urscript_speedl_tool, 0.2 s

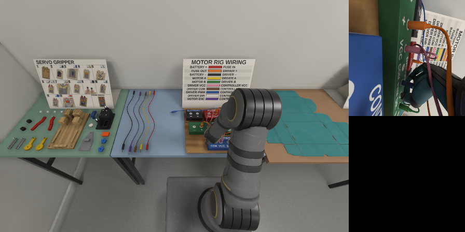R 281 651 441, 75 65 15, -17 -3 99, 0, tips 11 33 89, 15 50 91, 5 38 52. Base. Head 0 52. Camera 703, 0 79 62, 100 0 0

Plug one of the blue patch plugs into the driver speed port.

speedl(in_tool([-0.010, -0.001, -0.012, -0.14, 0.00, -0.15]), a=5)
rq_move(255)
set_thumb([-0.013, -0.055, 0.032])
set_index([-0.014, 0.047, 0.030])
set_middle([0.000, -0.009, 0.012])
set_base([0.000, 0.000, 0.00])
set_head([0.00, 0.00])
